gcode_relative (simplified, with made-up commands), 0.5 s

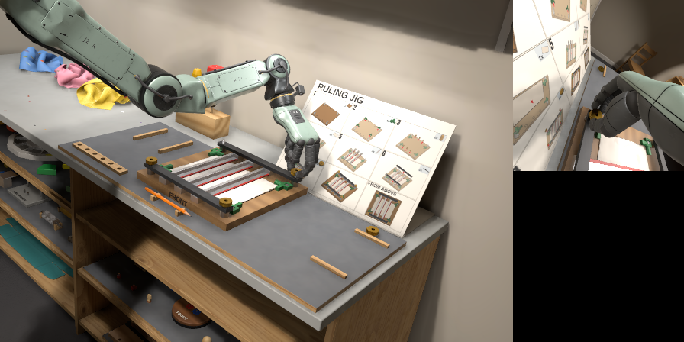R 720 -254 843, 0 -1 -100, -20 -98 1, 21, tips 19 33 149, 30 73 150, 8 74 150, -14 52 68. Base. Camera -349 -937 1406, 72 55 -42, 64 -75 12

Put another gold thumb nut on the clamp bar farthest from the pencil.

G91 G1 X-0.4 Y1.8 Z-0.7 A0.9 B0.0 C9.9 S23.3
M100 (thumb) -1.8 -14.3 3.2
M100 (index) 0.4 7.1 1.9
M100 (middle) 0.2 5.6 2.0
